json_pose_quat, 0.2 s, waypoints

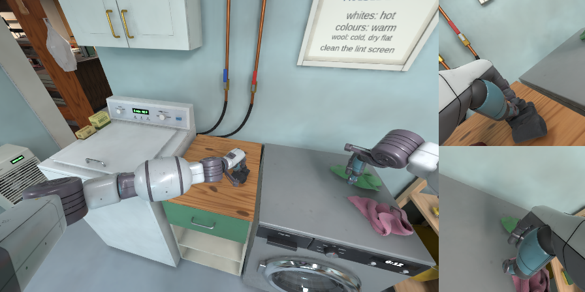R 709 -439 1008, -1 1 -100, 91 -42 -1, 36, tips 21 30 153, 30 86 154, 6 86 154. L 782 3 927, 43 -20 -88, -79 38 -47, 0, tips 22 -48 154, 29 -68 156, 4 -62 155. Base. Head 9 37. Camera 162 13 1520, 79 12 -61, 15 -99 0
{"right": {"position": [0.709, -0.439, 1.008], "rotation": [0.005, -0.843, -0.538, 0.002], "gripper": 0.036, "thumb": [0.021, 0.030, 0.153], "index": [0.030, 0.086, 0.154], "middle": [0.006, 0.086, 0.154]}, "left": {"position": [0.782, 0.003, 0.927], "rotation": [0.131, -0.518, 0.820, -0.207], "gripper": 0.000, "thumb": [0.022, -0.048, 0.154], "index": [0.029, -0.068, 0.156], "middle": [0.004, -0.062, 0.155]}, "base": [0.000, 0.000, 0.000], "head": [0.151, 0.650]}

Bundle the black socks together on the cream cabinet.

{"right": {"index": [0.030, 0.087, 0.154], "middle": [0.006, 0.087, 0.154]}, "left": {"position": [0.777, 0.004, 0.919], "rotation": [0.139, -0.512, 0.818, -0.220], "thumb": [0.024, -0.079, 0.142], "index": [0.029, -0.047, 0.147], "middle": [0.006, -0.052, 0.150]}}
